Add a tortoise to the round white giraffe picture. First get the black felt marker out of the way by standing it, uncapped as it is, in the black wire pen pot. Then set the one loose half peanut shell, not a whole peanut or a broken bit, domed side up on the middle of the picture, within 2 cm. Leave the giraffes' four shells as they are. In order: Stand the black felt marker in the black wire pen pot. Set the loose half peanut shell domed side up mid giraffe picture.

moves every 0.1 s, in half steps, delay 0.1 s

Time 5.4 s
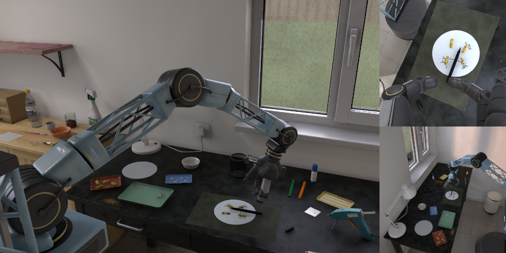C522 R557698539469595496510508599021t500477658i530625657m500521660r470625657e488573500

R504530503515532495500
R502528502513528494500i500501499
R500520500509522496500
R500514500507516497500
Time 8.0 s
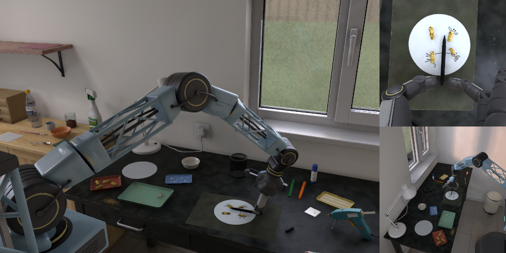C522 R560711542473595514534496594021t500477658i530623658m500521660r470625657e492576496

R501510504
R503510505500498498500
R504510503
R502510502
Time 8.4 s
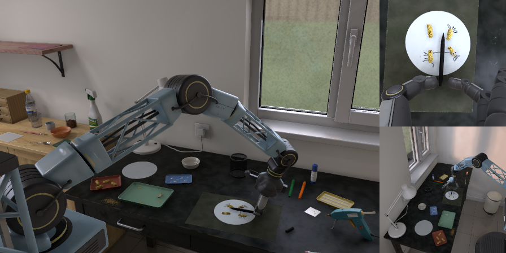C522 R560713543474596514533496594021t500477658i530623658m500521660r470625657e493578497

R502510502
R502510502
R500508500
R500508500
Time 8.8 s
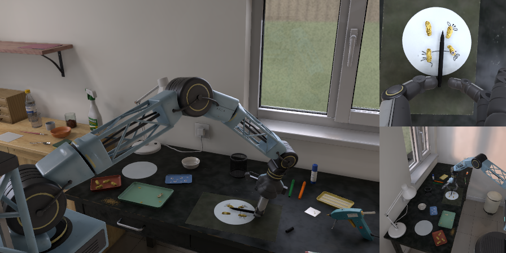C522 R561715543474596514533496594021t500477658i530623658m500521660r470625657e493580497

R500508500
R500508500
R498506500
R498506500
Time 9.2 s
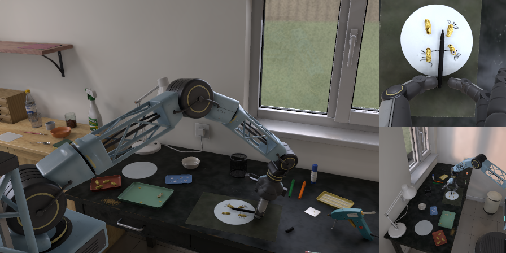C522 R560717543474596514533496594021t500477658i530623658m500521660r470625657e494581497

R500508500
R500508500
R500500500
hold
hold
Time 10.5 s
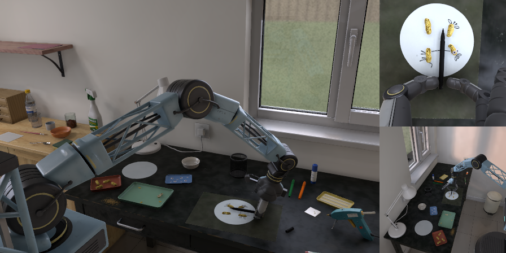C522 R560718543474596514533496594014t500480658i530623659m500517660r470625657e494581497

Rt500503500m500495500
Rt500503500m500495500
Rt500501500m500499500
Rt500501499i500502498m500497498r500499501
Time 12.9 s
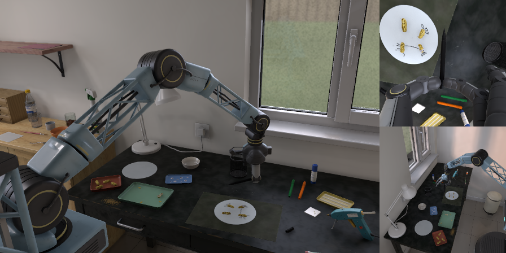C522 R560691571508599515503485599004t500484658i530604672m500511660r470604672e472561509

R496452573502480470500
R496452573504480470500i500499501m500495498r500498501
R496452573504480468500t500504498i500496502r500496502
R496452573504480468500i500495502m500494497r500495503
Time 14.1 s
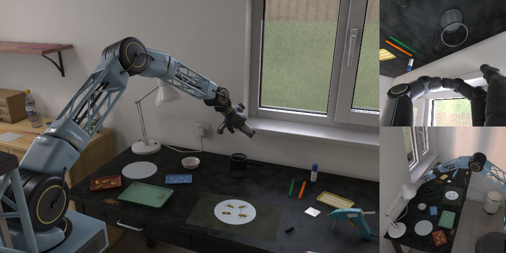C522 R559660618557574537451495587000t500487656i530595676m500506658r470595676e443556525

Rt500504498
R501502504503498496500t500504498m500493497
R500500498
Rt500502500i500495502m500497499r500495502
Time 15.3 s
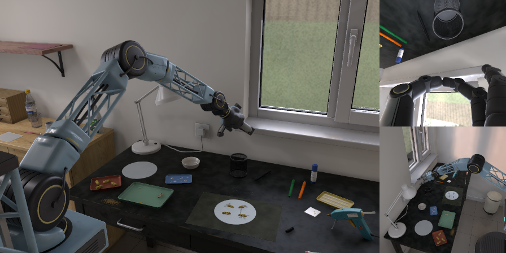C522 R559661625560567544444496583000t500488660i530597675m500508662r470597675e443558527

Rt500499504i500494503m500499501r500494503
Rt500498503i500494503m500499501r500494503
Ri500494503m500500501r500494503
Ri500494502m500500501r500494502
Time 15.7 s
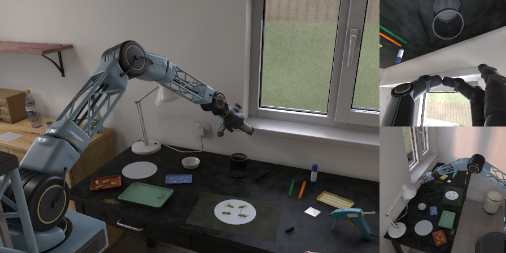C522 R559661625560567544444496583000t500486664i530590679m500508664r470590679e443558527

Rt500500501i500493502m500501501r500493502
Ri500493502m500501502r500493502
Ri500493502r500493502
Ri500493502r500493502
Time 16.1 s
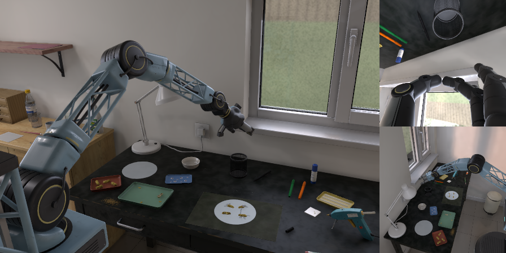C522 R559661625560567544444496583001t500486666i530581682m500510666r470581682e443558527

R506502499i500493502m500501501r500493502
R521510498497498504500i500493502m500501501r500493502
R536520495495496507500t500498502i500493502m500501501r500493502
R544526494495494507500t500497503i500493501m500501501r500493501
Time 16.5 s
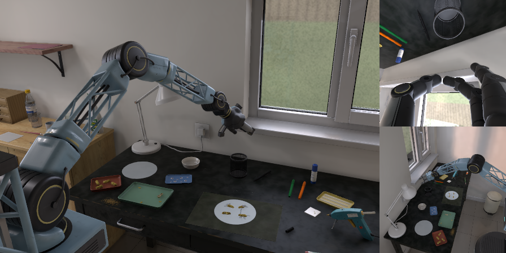C522 R562662624559568543444496582002t500485667i530573684m500510667r470573684e449561525

R546524494495494507500t500498503i500493501m500501501r500493501
R543524496494494509500t500498503i500493501m500501502r500493501
R544528494494494509500t500497503i500493501r500493501
R543530496495496507500t500497503i500493501m500501502r500493501
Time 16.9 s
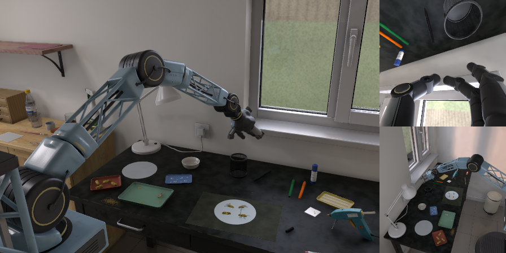C522 R572668623553574542440497580006t500482671i530565685m500512669r470565685e462568521

R537534497495496507500t500497503i500493501m500502502r500493501
R533538498495494507500t500497503i500493501r500493501
R533540498495494507500t500496502i500493501m500502501r500493501
R529544499495496505500t500497502i500493500m500502502r500493500
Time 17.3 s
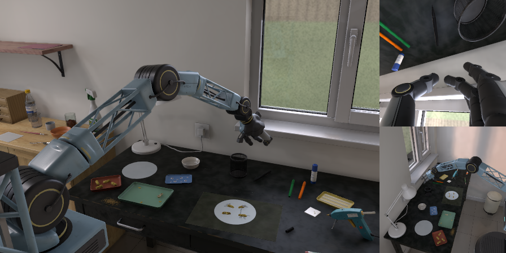C522 R580676622547578540438498578012t500478675i530557687m500513671r470557687e472579519

R522546502495496505500i500493500r500493500
R520548500495496505500i500493500m500502502r500493500
R522546500495496505500i500493500m500502501r500493500
R520542502497496506500i500493500m500502501r500493500
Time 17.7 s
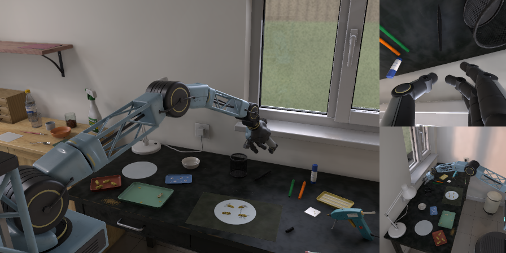C522 R584685622543582538436498577017t500476676i530549687m500516673r470549687e477589519

R516532501497498504500i500493500m500502501r500493500
R508516500i500493500r500493500
Ri500493500m500501501r500493500
Ri500493499m500501501r500493499
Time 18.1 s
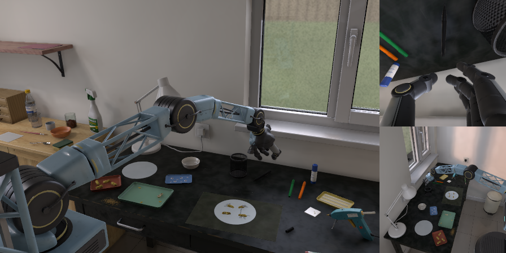C522 R587692623540584536435498576019t500475676i530541687m500518674r470541687e481601518

Ri500493499m500501501r500493499
Ri500493499m500501501r500493499
Ri500493499m500501501r500493499
R500502500i500493499m500501501r500493499
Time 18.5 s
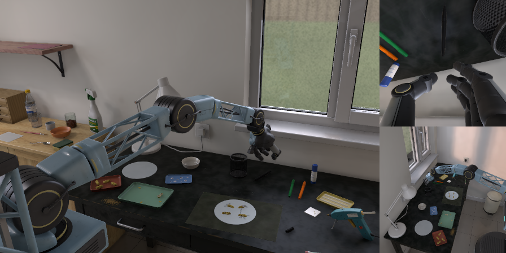C522 R587692623541584537435498576020t500475676i530533686m500519675r470533686e481601518

R500508500500498500500i500493499m500501501r500493499
R500512500500496502500i500494499m500501501r500494499
R500514500502496502500i500494499m500502501r500494499
R500514500502496500500i500494498r500494498
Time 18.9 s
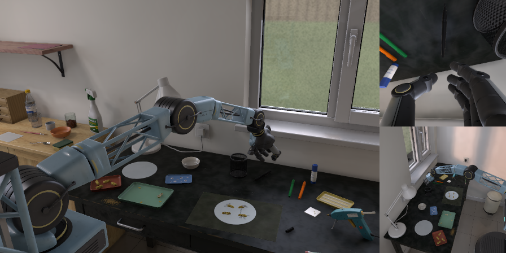C522 R587694623539584537433498575022t500475676i530524684m500521677r470524685e482603518

R498512500i500494498m500502501r500494498
R498512502502496500500i500494498m500501501r500494498
R498514500i500494498r500494498
R498514498500496502500i500494498r500494498
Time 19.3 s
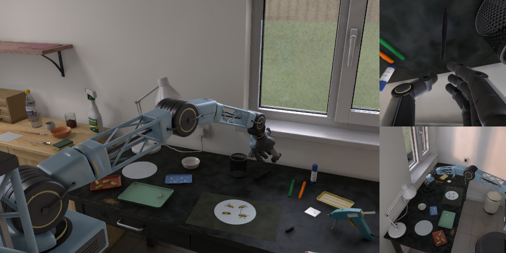C522 R587696623538584539432497573024t500476676i530518683m500522678r470518683e483604517

R498514500500496500500i500494498r500494498
R500514500502496500500i500494498r500494498
R500514500i500494498r500494498
R500514500500496500500i500494498r500494498
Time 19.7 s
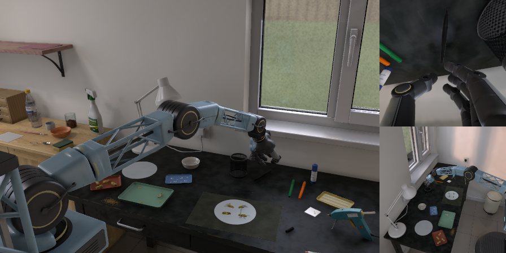C522 R586700623537584540430497571024t500475676i530511680m500523678r470511680e484605516

R498514500500496500500i500494498r500494498
R500514500502496502500i500494497r500494497
R500512500502496502500i500494497r500494497
R500514500i500494497r500494497
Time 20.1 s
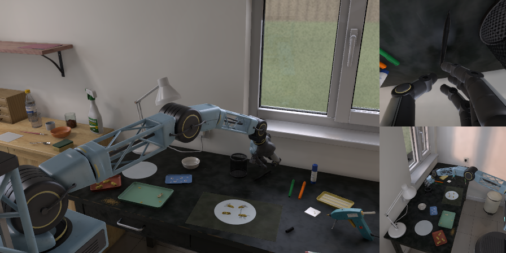C522 R586703623535584542428496569024t500475676i530504678m500523678r470504678e485608516

R498514500500496500500i500494497r500494497
R498514500i500494497r500494497
R500514498502496500500i500494497r500494497
R500512500i500494497r500494497
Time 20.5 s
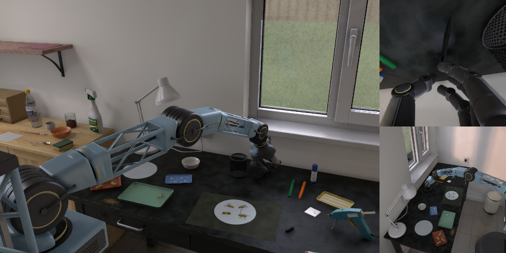C522 R586706623533584543426495567024t500475676i530496673m500523678r470496674e486611515

Ri500495497r500495497
Ri500495497r500495497
Ri500495497r500495497
Ri500495497r500495497
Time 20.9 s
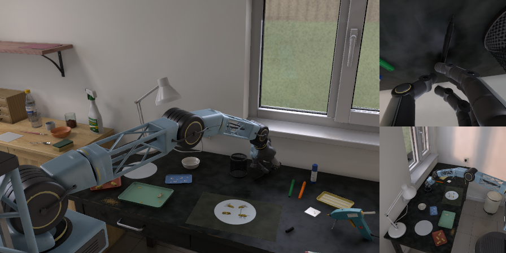C522 R586707623533584544425495566024t500475676i530490670m500523678r470490670e487612514

Ri500496497r500496497
hold
Ri500498498r500498498
hold
Ri500499498r500499498
Rr500499498
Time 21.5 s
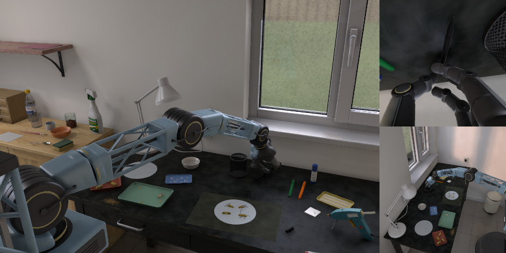C522 R586707623533584544425495566024t500475676i530484665m500523678r470484665e487612514

R500502500i500499498r500499498
Ri500499498r500499498
R498502500i500499498r500499498
R498502500i500499498r500499498
R500502500i500499498r500499498
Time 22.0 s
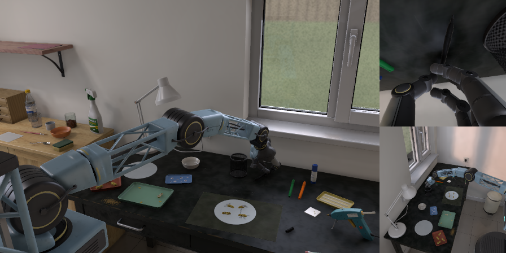C522 R586708623533584544425495566024t500475676i530483662m500523678r470482662e487612514

Ri500499498r500499498
R500502500i500499498r500499498
Ri500499498r500499498
R500502500i500499498r500499498
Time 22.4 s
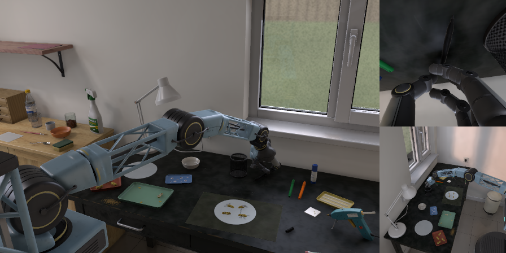C522 R586708623533584544425495566024t500475676i530481660m500523678r470481660e487613514

R500502498i500499498r500499498
Ri500499498r500499498
R500502500i500499498r500499498
Ri500499498r500499498
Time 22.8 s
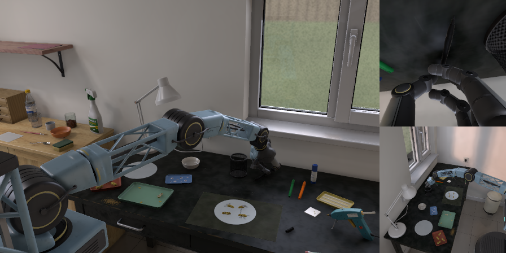C522 R586709622533584544425495566024t500475676i530480658m500523678r470480658e487613514

R500502500i500499498r500499498
R500502500i500499498r500499498
Ri500499498r500499498
R500502500i500499498r500499498
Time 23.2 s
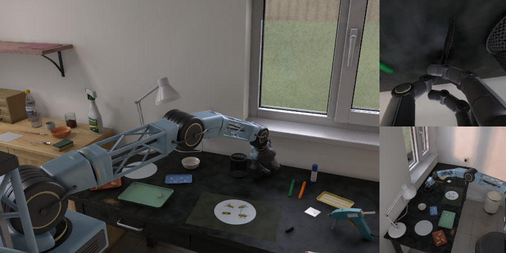C522 R586709623533584544425495566024t500475676i530479655m500523678r470479655e487613514

Ri500499498r500499498
R500502500i500499498r500499498
Ri500499498r500499498
Ri500499498r500499498
Ri500499498r500499498
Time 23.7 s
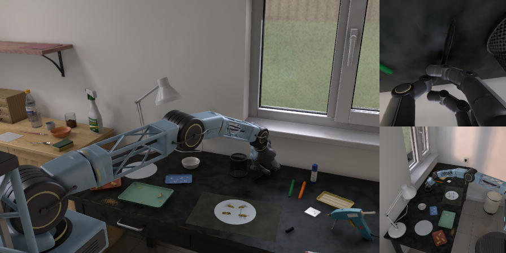C522 R586710623533584544425495566024t500475676i530478653m500523678r470478653e487614514

Ri500499498r500499498
R498500498i500499498r500499498
R495500495498500502500i500499498r500499498
R493500495495498503500i500499498r500499498
R493502495495498505500i500499498r500499498
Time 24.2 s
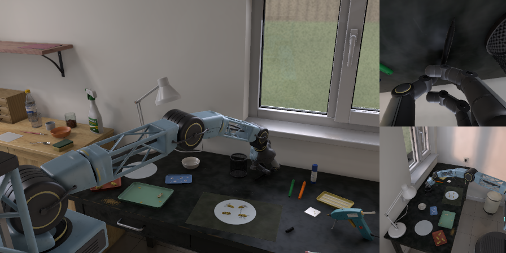C522 R586710622533584543425495566024t500475676i530476650m500523678r470476650e487613514

R493504493495500505500
R495502493495500503500i500500498r500500498
R493500495495500503500i500500498r500500498
R493502495495500503500
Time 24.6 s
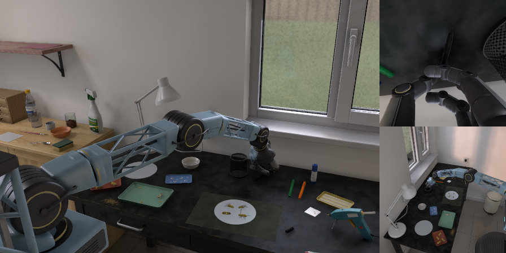C522 R584711621530587540425495566024t500475676i530476648m500523678r470476648e487614515

R493502495497500504500i500499498r500499498
R493504495497500506500i500499498r500499498
R495502493495500505500i500499498r500499498
R493504493495500503500i500500498r500500498
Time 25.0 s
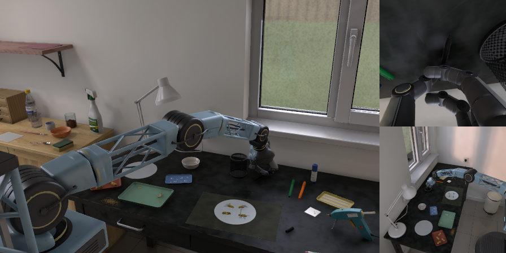C522 R583711620527588538425494566024t500475676i530475645m500523678r470475645e487615515

R493502495495500503500i500500498r500500498
R493502495495500503500i500500498r500500498
R495504495497500504500i500500498r500500498
R496506497i500499498r500499498
